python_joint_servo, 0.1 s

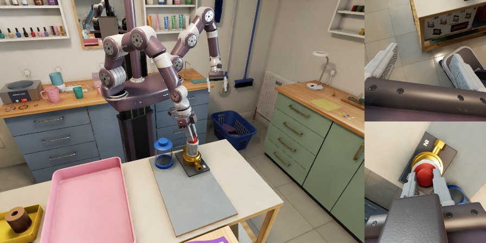R joints -25 21 39 89 0 11 -1, 471 6 1058, 31 14 -94, 44 -90 1, 29. L joints 79 37 -9 136 54 47 10, 236 415 1110, 54 -35 -77, -64 -76 -10, 94. Torso joints 862. Base. Camera 1068 -532 1654, -66 53 -54, 61 79 1
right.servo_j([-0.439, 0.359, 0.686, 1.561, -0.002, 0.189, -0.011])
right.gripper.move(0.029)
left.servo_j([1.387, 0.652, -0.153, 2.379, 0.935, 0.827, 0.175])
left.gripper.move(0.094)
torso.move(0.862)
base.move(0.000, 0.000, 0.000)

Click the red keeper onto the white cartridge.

right.servo_j([-0.442, 0.357, 0.682, 1.562, -0.028, 0.204, 0.016])
right.gripper.move(0.000)
left.servo_j([1.388, 0.653, -0.153, 2.379, 0.936, 0.827, 0.173])
